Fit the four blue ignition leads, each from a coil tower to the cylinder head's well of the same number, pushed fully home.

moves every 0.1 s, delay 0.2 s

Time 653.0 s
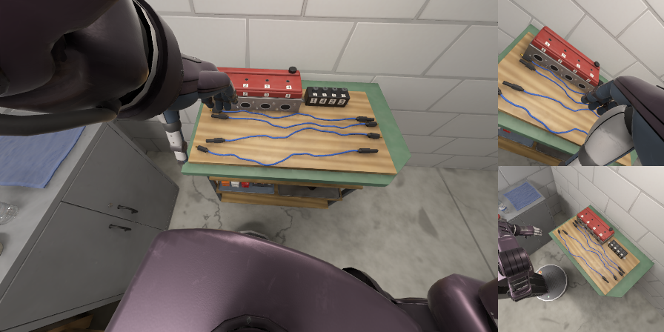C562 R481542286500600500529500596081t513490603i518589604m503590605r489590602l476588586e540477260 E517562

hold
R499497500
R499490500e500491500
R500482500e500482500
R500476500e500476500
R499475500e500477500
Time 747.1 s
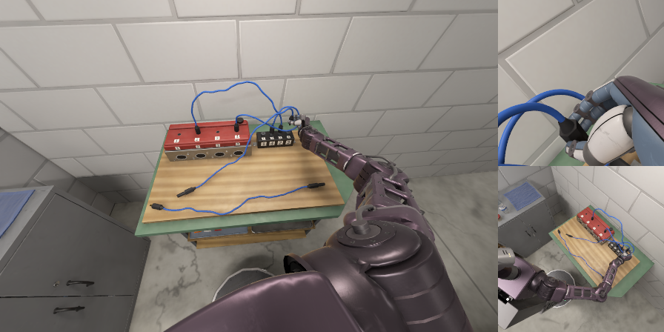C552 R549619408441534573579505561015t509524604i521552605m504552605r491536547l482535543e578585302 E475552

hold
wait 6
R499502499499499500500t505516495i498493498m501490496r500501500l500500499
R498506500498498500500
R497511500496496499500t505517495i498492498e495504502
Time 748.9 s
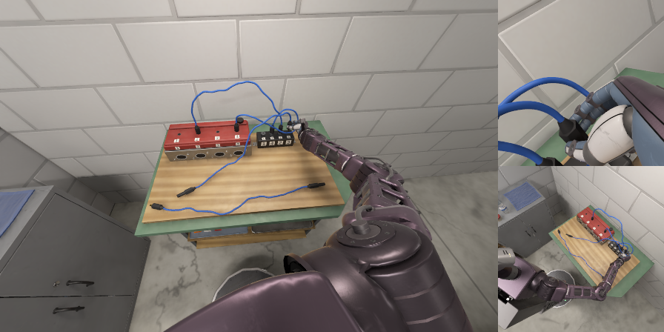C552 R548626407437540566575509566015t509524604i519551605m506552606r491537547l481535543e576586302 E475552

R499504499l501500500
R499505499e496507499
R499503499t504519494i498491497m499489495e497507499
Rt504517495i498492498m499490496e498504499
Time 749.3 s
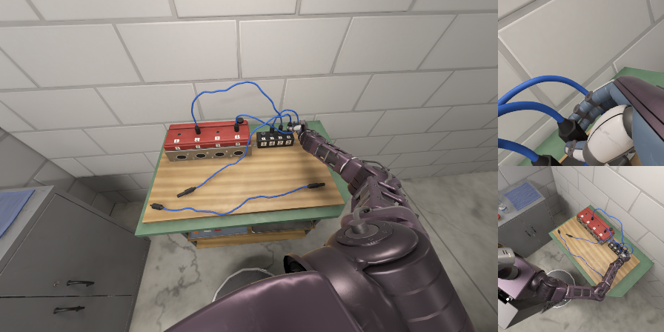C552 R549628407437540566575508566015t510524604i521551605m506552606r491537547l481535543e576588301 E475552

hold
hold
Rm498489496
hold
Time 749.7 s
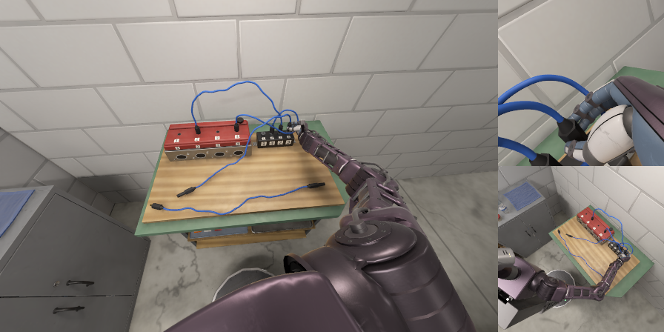C552 R549628407437540566575508566015t510524604i520551606m506552606r491537547l482535543e575590300 E475552

hold
R499500499t504520494i498491497m499488495
Rt505526491i498488495m499486493
Rt507534484i497483493m499481490
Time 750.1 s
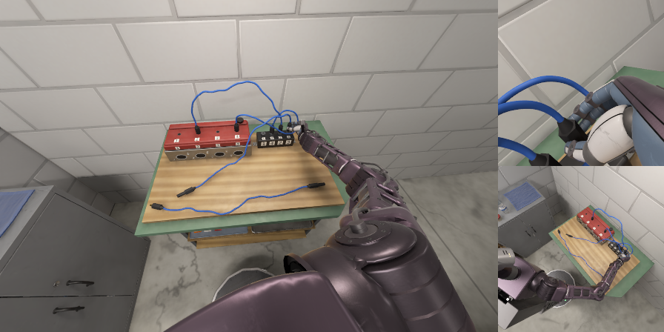C552 R549628407437540566575508566015t510524604i520551606m505552606r491537547l482535543e575590300 E475552

R499501499t507535483i497482492
R499502499e497504499
R499502500t506528488i498486494m497484492e496505499
R499503500t506530488m497483492e496505499
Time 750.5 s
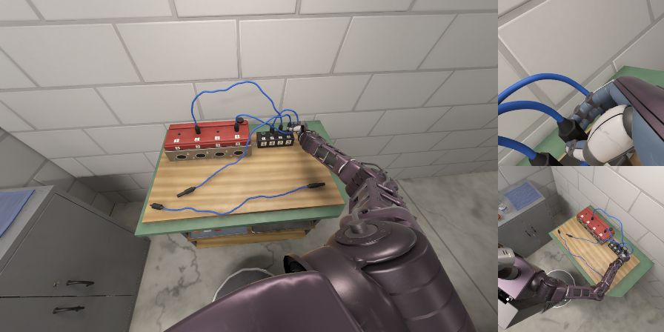C552 R548628407437540566575508566014t510525604i520551605m507551606r491537547l482535543e575590301 E475552

R499504500t507533485i497484493m498481490e496504500
R498506500t507536482i496482492m499479489
R498507500
R497510500
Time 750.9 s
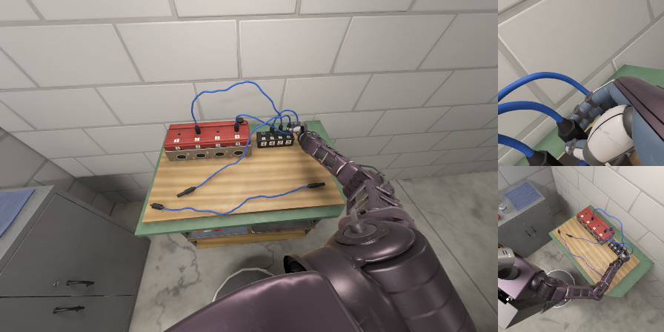C552 R549629407437540566575509566014t510525604i520551605m505552606r491537547l482535543e574592300 E475552

R496512500
R496513500
R496513500
R496514500
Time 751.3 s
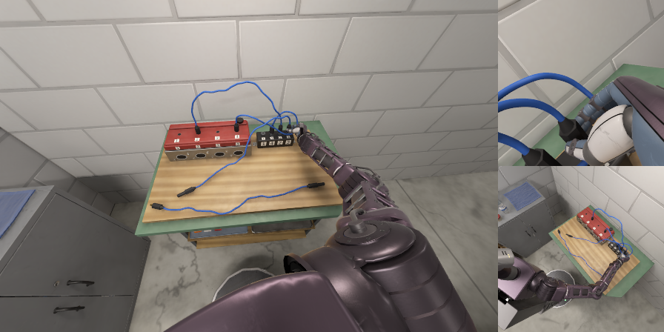C552 R548631408437539567575508566014t510525604i515551605m505551606r491537547l482535543e571594301 E475552

R495515501
hold
hold
R496512501t505534484i502482493m499481490
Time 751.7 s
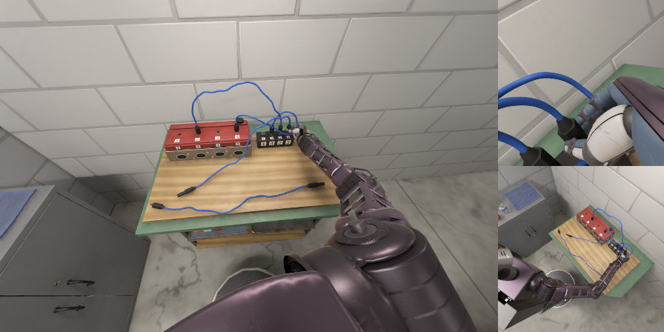C552 R549631409437538567575507566014t511525604i515551605m505551606r491537547l482535543e570595302 E475552

R497509501t505532486i502484494m499482491
R498505500t504530488i502485495m499483492
R498500500t504529489
R498498500t503521493i500491497m501489495r500499501l500500501
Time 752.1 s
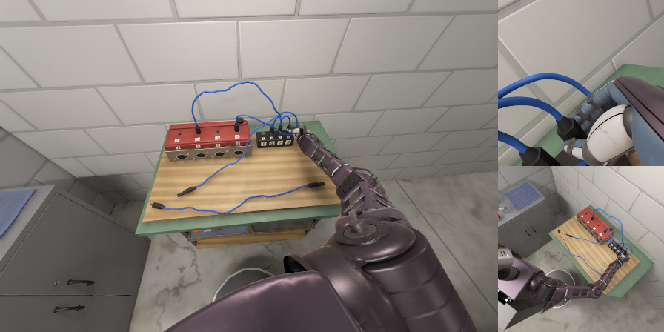C552 R549631408437539567575508566014t512524604i518551605m503551606r491537547l482535543e571594301 E475552

R498497499t502506498i500502499m501500498r500498505l500499503
R498496499t501496500i500510500m501509499l501497505
R500496498t502494500i501510500m501510499l501498505
R504494495t502493500i501509500m501509499
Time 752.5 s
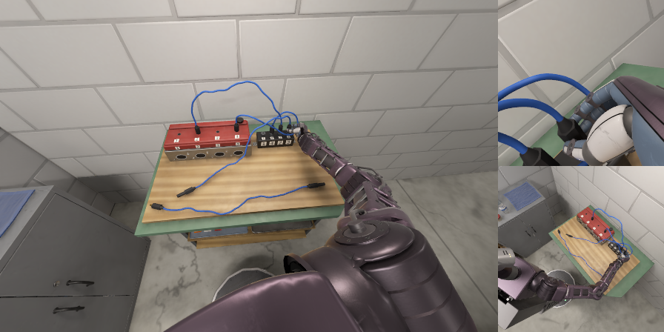C552 R549631407437540566575508566017t511523604i519553605m504553606r491535550l481534545e573593300 E475552

R508493491t501496500i500503500m502507500r500500502l500500502
R511488488t500499500
R512485486l500500501
R510483487r500500502
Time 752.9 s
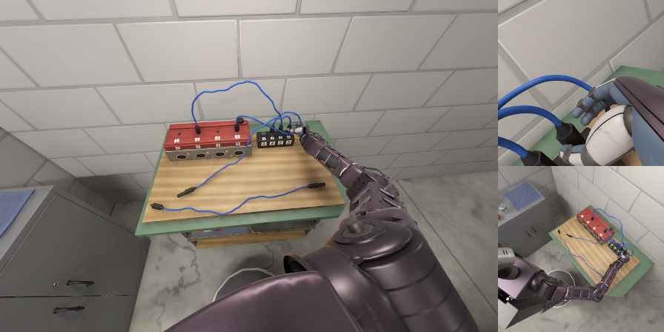C552 R551629405437540566575509566032t513517604i520562605m506563605r491535553l482533549e576592298 E475552

R507486490m500501500
R503492495m500500501
Rr500499501
Rm499499501
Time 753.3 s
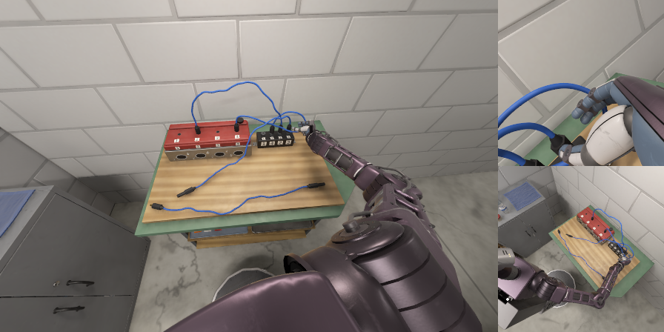C552 R555623401437540566575509566032t513518605i520561605m506563605r491535555l482533550e584587294 E475552

Rm499499500
hold
R500499499
R499499498500499500500
R496499495500498499500
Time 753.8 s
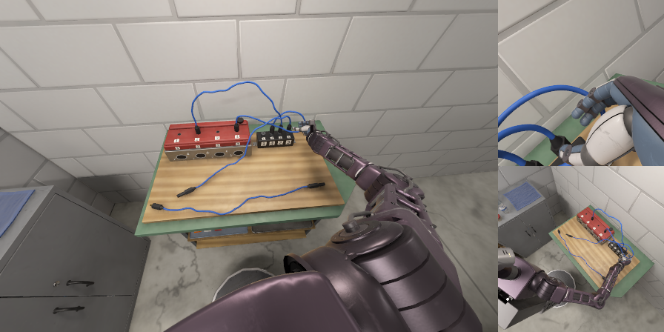C552 R555623401437540566575509566031t513518605i520561605m505561605r491534556l482533550e584587294 E475552

R492499490500497498500
R485499482501494497500
R478499473502491495500
R470499465503488493500m500499500
